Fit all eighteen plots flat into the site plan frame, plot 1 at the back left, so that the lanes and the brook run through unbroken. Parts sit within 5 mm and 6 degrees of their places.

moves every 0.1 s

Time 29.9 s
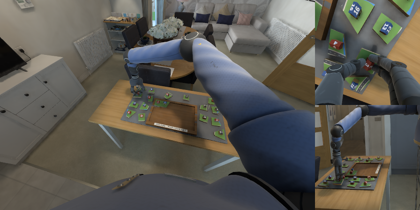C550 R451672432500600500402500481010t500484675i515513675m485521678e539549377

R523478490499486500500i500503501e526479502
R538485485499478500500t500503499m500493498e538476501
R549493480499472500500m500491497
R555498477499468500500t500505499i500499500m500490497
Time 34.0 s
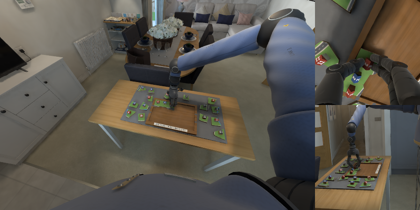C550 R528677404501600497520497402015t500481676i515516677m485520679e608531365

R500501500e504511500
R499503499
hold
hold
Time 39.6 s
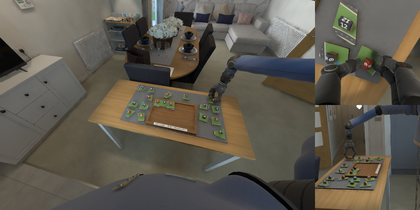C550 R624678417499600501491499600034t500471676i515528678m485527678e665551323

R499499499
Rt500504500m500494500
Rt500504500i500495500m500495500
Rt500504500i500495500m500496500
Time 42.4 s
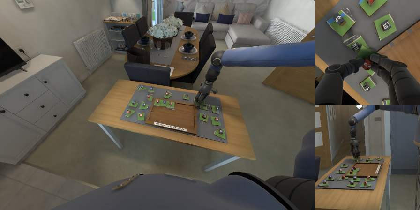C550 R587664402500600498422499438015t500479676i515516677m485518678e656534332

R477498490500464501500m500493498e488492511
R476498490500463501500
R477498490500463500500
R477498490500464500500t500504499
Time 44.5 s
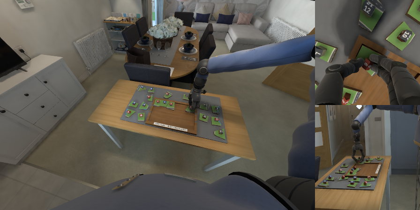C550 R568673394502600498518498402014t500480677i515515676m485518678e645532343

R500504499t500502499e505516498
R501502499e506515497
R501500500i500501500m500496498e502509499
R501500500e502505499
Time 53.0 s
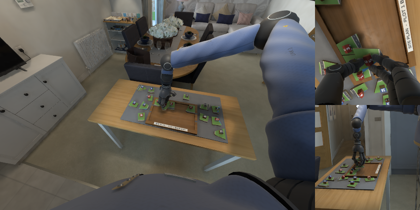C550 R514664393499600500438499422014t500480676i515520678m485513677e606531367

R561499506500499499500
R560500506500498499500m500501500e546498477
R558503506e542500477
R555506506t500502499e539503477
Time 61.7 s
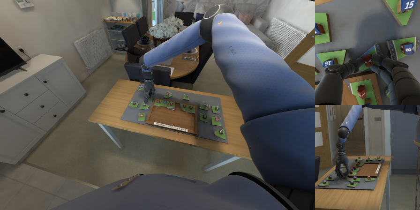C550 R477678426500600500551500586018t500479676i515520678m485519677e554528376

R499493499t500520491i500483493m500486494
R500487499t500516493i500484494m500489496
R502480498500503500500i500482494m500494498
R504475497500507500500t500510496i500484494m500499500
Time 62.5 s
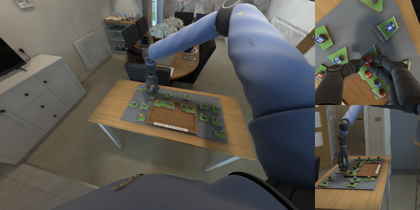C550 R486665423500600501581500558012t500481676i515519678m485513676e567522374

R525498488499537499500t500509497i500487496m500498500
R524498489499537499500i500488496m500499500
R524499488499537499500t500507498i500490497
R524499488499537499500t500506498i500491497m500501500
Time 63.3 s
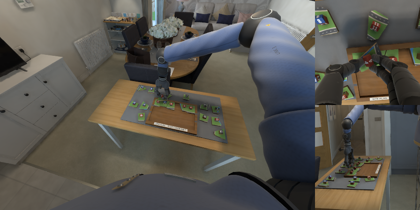C550 R507665414500600499590499456014t500481676i515519678m485515677e593531371

R524499489500537500500i500492497
R525499488500537500500t500503499i500493498
R525499489499537500500i500494498m500501500e526509491
R524499488499537499500t500502499e527508490
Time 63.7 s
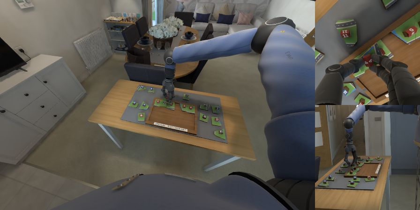C550 R518665410499600499554499416014t500480676i515519678m485516677e607536367

R524498489499536499500e529512489
R524499488499536500500t500503499e529514488
R525499489500537500500t500505499i500493498m500499500e528510487
R525499488500537500500t500506498i500492497m500498499
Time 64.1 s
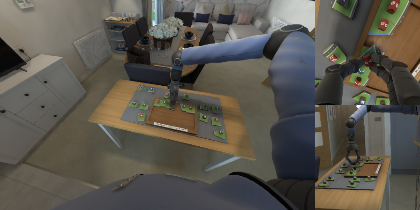C550 R527665406498600499510499400015t500480676i515518678m485516677e619540361

R524498489500537499500
R524499489499536499500
R521503489499532500500t500504499i500493498
R518508490500527500500i500492498m500500501e520511488
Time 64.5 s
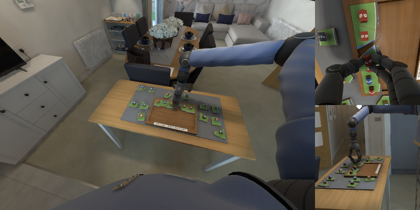C550 R538666401498600499455498411014t500480676i515518678m485514676e630544355

R513512493500520500500e513509492
R507513496500513500500i500493498e506510496
R504512497500507499500t500503499i500494498m500501500
R501508498t500502499i500495498m500502500
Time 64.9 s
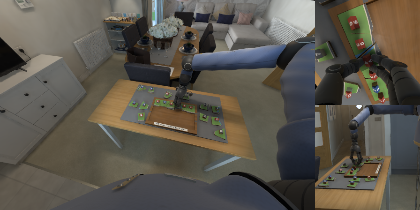C550 R541671400498600500440499420014t500480676i515518678m485515677e633547353

R499503499500500500500i500496498
R499500499t500502500i500496499m500502501
Rt500503499i500495498
Rt500505498i500494498m500499499
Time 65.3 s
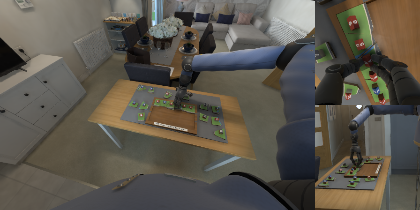C550 R542672400498600500441498420016t500479677i515518678m485517678e633548353

Rt500504498m500499499
R498499499500502500500t500503499i500495498
R498500498499503501500t500504499i500494498m500499500
Rt500506499i500493498m500498500
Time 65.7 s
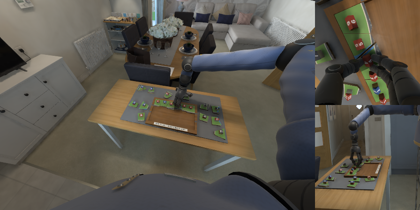C550 R541672399497600499439497421015t500480676i515518678m485516677e634548353

R499500499500501500500t500507498
R499502499t500506498
R499504499t500504499i500493498m500501500
R499504500t500502499i500494498
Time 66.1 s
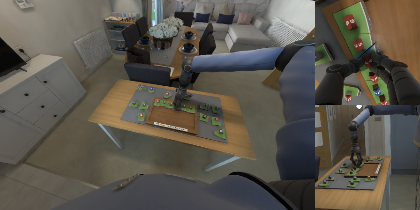C550 R541674400497600499438497421014t500481676i515519678m485515677e633549353

R498502501t500501499i500495498m500502500
R498501503t500501500m500502501
R498501503i500496499
R499502502t500504499i500495499m500499500
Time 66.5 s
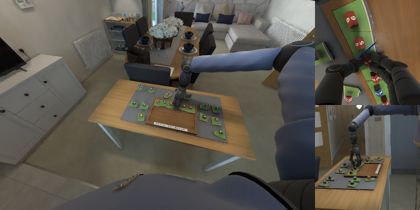C550 R541675401497600499438497422016t500479677i515518678m485517678e633550354

R499502500t500505498m500499499
R499501499t500503499
Rt500501499i500496498m500501500
Rt500501500i500496499m500502501
hold
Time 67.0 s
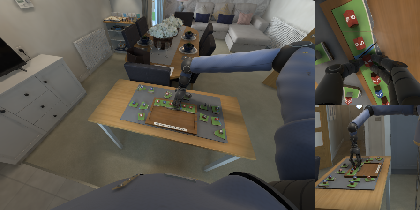C550 R541676401497600499438497421016t500480677i515518678m485517678e632551354

Rm500501500
Rt500501500i500499500m500499500
R499498499t500499500i500501500m500500499
R499497499t500498500i500502500m500502500
Rt500496500i500504500m500504500
R499497499t500495499i500504499m500505500
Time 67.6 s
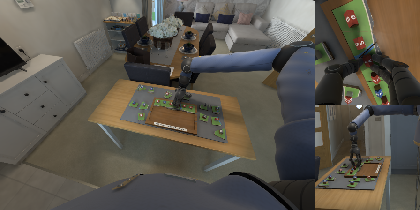C550 R541675401497600499438497421021t500477677i515521679m485519677e632550354

R499497499t500494499i500507499m500507500
R499493499t500495500m500507501
R500488499i500504500
R503482499500497500500
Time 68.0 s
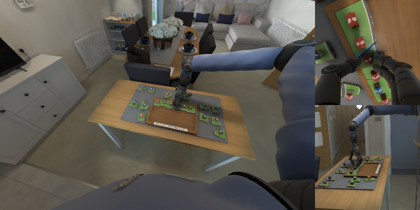C550 R541673401497600499438497421033t500471677i515527678m485526678e633549354

R509479499500492500500
R523482499500483500500m500501500
R536488499500474499500e521486484
R545494498500467499500e525487480
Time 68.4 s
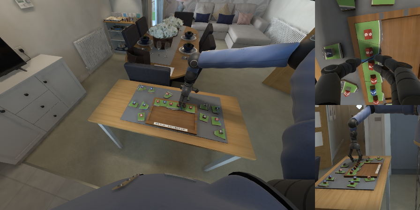C550 R550667401498600499458498409034t500471677i515527678m485527678e640544349

R547496498500463499500e527489478
R549499498500462499500e527492477
R550498499501462499500e526492476
R550499498501463499500e527494474
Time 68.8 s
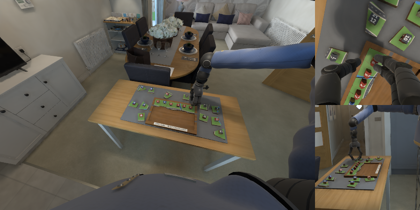C550 R574667401499600499518499402034t500471677i515527678m485527678e650540339

R549499498501463500500e525494474
R548500498501464500500
R545501498501465499500
R537504498501471499500
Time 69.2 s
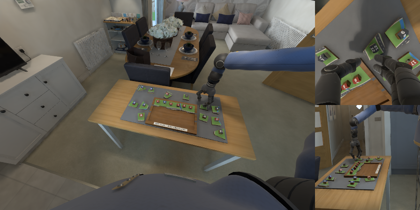C550 R594667401500600500564500423034t500471677i515527678m485527678e660537328

R527506499501478500500
R516507499500487500500
R508505499500494499500
R502502499
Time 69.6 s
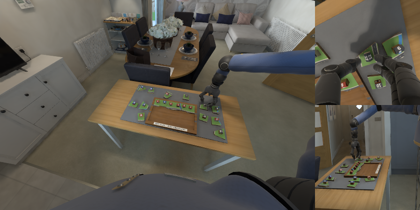C550 R600670401500600500576500435034t500471677i515527678m485527678e663538325

R499500499501499500500
hold
R499498499500500500500
hold
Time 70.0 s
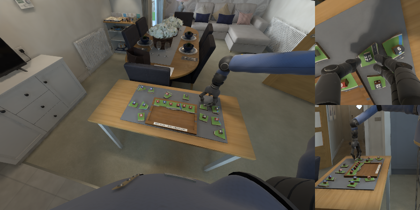C550 R600671401500600500576500436034t500471677i515527678m485527678e663538324

R499499499e498498503
R499504499
R499508499
R499513497
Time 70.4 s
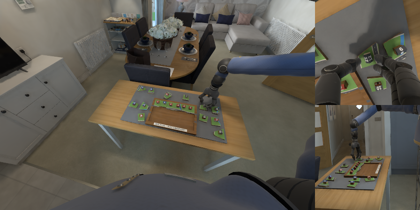C550 R600675400500600500576500435034t500471677i515527678m485527678e663540325

R499512499
R499509499
R499504499
hold
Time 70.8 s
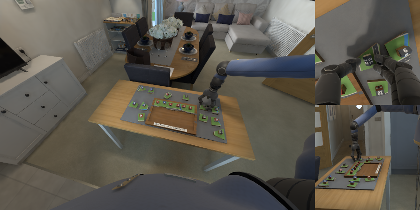C550 R600679400500600500576500435034t500471677i515527678m485527678e662542326

hold
hold
R500499499t500505500i500495500m500495500
R500500499
R499500499t500505500m500495500
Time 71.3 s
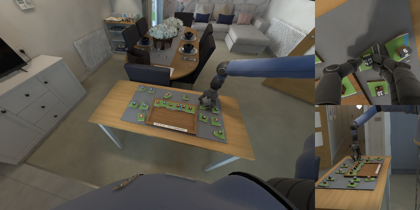C550 R600679400500600500576500435026t500475677i515523678m485524678e662542326

Rt500505500i500495500m500495500
Rt500505500i500496500m500495500
Rt500503499i500498499m500498499
Rt500510497i500493498m500493498
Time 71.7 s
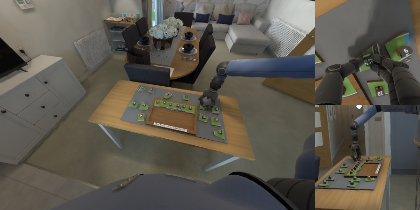C550 R600679400500600500576500435018t500479676i515520678m485519678e662542326

R499497499t500515494i500488496m500489496
R499493499
R499487499t500510496i500487496
R499480499t500507498i500489497m500499500
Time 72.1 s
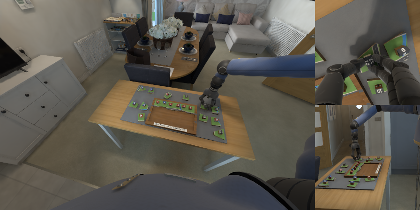C550 R600676400500600500576500435010t500484675i515521678m485512675e663542325

R496475499500501500500t500502499i500493498m500503501
R486474498500505499500t500502500i500494499
R473477497500510499500t500501500m500503502e491491510
R458486496499516500500i500493498m500502501e485495518
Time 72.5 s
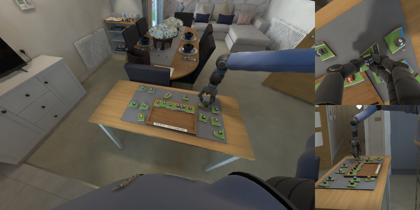C550 R593667400500600501569500428014t500482676i515520678m485515677e662538326

R446493495499521500500i500495498e479501525
R440497495499523500500t500502500e473505530
R439498494500524500500t500501500i500497499m500501500e471506530
R439498493500525500500t500501499e471507529
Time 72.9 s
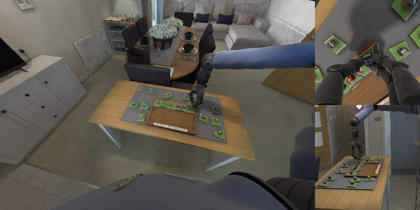C550 R569666398500600500541500409015t500481677i515520678m485516677e651538338

R439498492499525500500t500501499m500502500e468507530
R439498493499524501500i500498499e466508529
R439498494500524501500t500502499i500496499m500500501e464509528
R439498494500524500500t500505498i500494498m500498499e463509528
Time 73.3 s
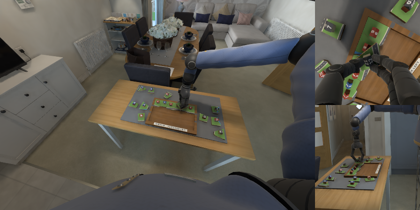C550 R543665395499600499507499400016t500480676i515520678m485517678e637540351

R439499493500524500500t500506498i500493498m500496499e462511527
R438499493500524501500e461510525
R439499493500525501500
R439497494500524501500t500504499e452496524
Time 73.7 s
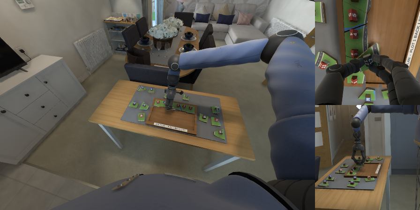C550 R518666392499600499471499404013t500482676i515520678m485514677e619544362

R441499494500524501500t500503499i500495498m500501500e450493522
R446502495500521501500e455502518
R455509494500518501500t500502500i500495499e466515513
R468511496500513501500
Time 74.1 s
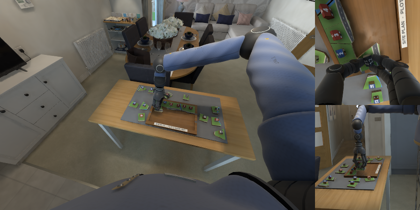C550 R497668390498600500445498416014t500481677i515520678m485515677e600543370

R480513497500508500500t500503499
R490510498500504500500
R496509498t500502499i500496499m500501501
R499504499
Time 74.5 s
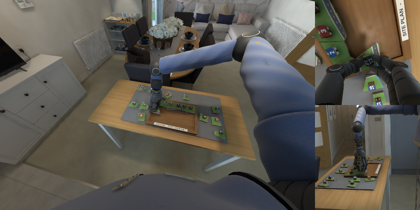C550 R493672390498600499441498420014t500481677i515520678m485516677e594547372

R499500499501500501500t500501500i500497499m500501501
Rm500501500
Rm500501500
Ri500498499
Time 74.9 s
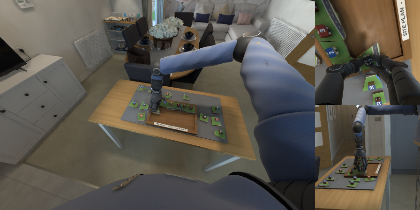C550 R493672390497600500441498420016t500480677i515520678m485517678e595548372

R499500499500501501500
R499500499499502502500t500501499
R500500498
R500500499500501501500
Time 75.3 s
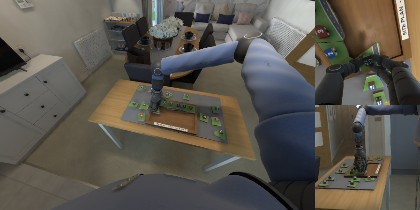C550 R493673390495600499439496421016t500480677i515520678m485517678e597549371

R499503499t500503499i500496499m500499500
R499505499t500505498i500495498m500497499
R498504499t500506498i500494498
R498502500
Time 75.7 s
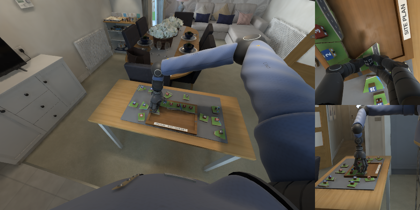C550 R493675390495600499439496421013t500481676i515519678m485515677e597550371

R498501501
R498501502t500504499i500495499
R498501501
R499502500t500503499
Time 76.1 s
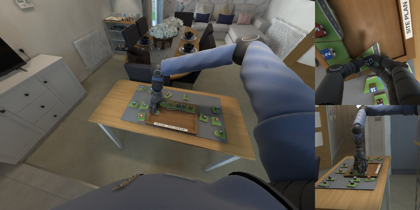C550 R493676391495600499439496421013t500482676i515520678m485514677e596551372

R498502499t500502500i500495499m500501501
Rt500501500i500496499
Rt500501500m500502501
Rt500501500i500497499
Ri500498499
R499498499t500501500i500499500
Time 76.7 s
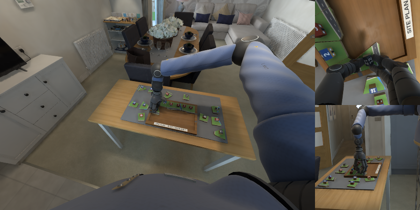C550 R493676391495600499439496421015t500481677i515520678m485516678e596552372

Rt500499500i500501500
R499497499t500498500i500502500m500502500
Rt500496500i500503500m500503500
R499497499t500496500i500504500m500505500
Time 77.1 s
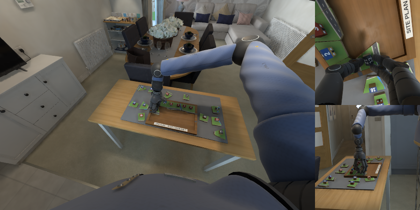C550 R493676390495600499439496421020t500478677i515523679m485518678e596551371

R499497499t500492499i500507499m500509500
R499493499i500505499m500508500
R500488500t500496500m500506500
R502482504500499500500
